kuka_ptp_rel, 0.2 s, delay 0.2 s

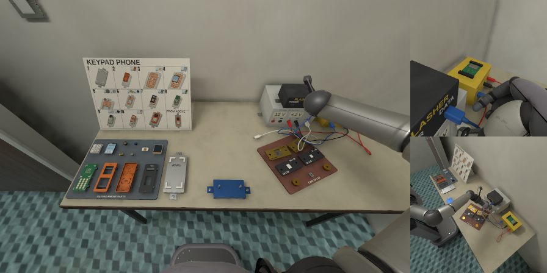R joints 128 59 36 93 -127 -64 148, 594 -412 151, 62 0 -79, -1 -100 0, 15, tips 12 20 105, 12 60 105, 5 36 62, -8 34 55. Torso joints 742. Base. Camera 126 -2 587, 61 0 -79, 0 -100 0

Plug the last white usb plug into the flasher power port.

PTP_REL {A1 1.90, A2 1.05, A3 -0.21, A4 1.10, A5 0.28, A6 -1.14, A7 -1.14}
GRIP(14.3)
SET_base({forward -0.3, left 0.0, turn_left -0.04})
